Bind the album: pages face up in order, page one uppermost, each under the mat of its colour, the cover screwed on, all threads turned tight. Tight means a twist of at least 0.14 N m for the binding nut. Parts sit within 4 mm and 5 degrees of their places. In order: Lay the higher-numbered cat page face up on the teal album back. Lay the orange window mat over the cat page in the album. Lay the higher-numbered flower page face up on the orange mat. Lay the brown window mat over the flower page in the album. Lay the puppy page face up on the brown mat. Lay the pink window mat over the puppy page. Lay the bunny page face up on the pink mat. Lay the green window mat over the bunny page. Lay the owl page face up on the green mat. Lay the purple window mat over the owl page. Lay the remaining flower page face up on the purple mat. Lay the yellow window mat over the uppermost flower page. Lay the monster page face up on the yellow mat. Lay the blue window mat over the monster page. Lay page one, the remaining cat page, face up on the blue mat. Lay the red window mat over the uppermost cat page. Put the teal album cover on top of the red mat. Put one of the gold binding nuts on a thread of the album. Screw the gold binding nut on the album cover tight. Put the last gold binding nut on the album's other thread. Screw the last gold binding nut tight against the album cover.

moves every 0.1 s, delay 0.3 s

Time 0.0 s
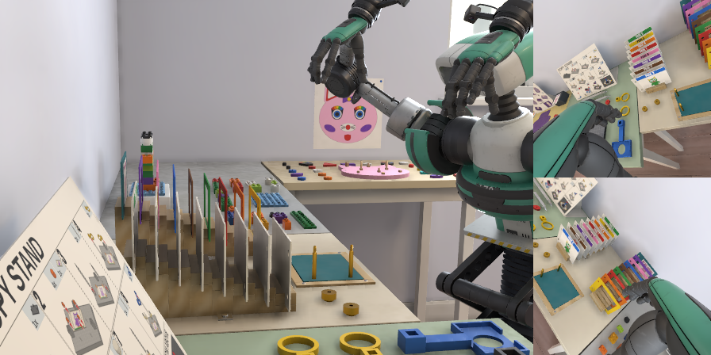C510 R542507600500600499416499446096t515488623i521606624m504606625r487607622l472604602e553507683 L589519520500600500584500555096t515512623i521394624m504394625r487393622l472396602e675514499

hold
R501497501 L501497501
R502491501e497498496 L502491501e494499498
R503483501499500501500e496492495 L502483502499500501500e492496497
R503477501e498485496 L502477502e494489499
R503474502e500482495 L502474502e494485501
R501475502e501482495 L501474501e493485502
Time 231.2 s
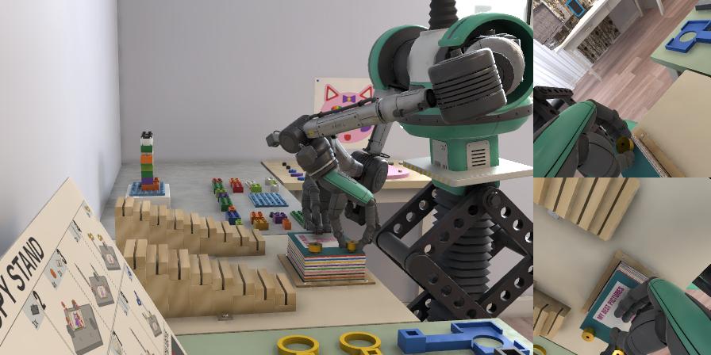C510 R524576552502535406494594535014t515532624i521561625m504562626r487562621l472564610e565569655 L542582530499600500402499521016t515469624i524438625m505437625r490458556l478458551e574508485

L500500499500517499500t501472488r500499500
L500500500499516500500t501476491i498509497m500513495e494494502
Rm499507501 L501499499t500490497i499504499m500506498
L501499499500498500500t500501500i500499500m500499500r500501500
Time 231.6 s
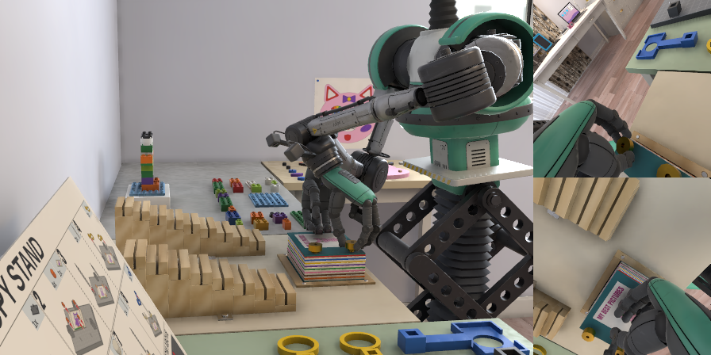C510 R525576552502535406494594535014t515532624i521561625m504562625r487562621l472564610e565569655 L542582530500600500412500547016t515469624i524439625m505437625r490458556l478458551e572507486

L501500499501479500500
Rm500507501 L500500499501460500500t501500500i500498500m500498500
L500500499501451500500t501501500i500497500m500498500e516499492
L500500499501449500500t501504500i500495500m500496500
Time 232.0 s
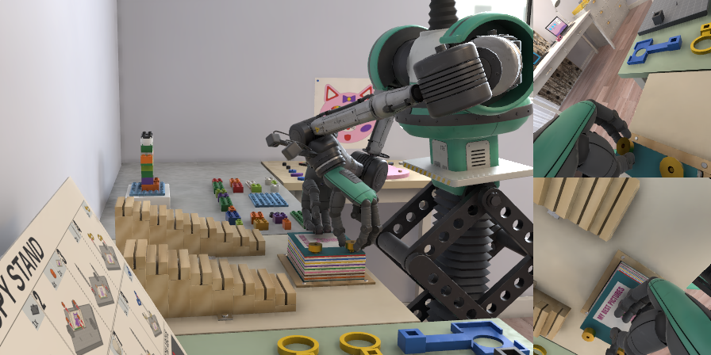C510 R524576552502535406494594535014t515532624i521561625m504562625r487562621l472564610e565569655 L542582530499600499410499544020t514472624i524438625m505436625r490458556l478458551e572506486

L500500500501448501500t501505500i500495501m501495500r500502503l500501501
L500500500501448501500m501497500r500501506l501502505
L500500500501448500500t500502500i500498500r500501505l500501504
L500500500501448500500i500499500l500501503
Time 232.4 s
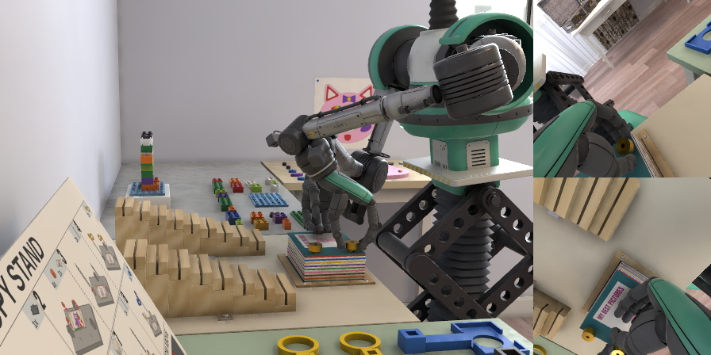C510 R525576552502535406494594535014t515532624i521561625m504561625r487562621l472564610e565569655 L542582529499600499404499472028t515475624i524433625m505431625r490459557l478459551e580506482

L500500500501448501500i500499500r500500502l501501504
L501500500501448501500r500500502l501501504
L500499500501448501500t500499500r500500502
L500500500501448501500r500500502
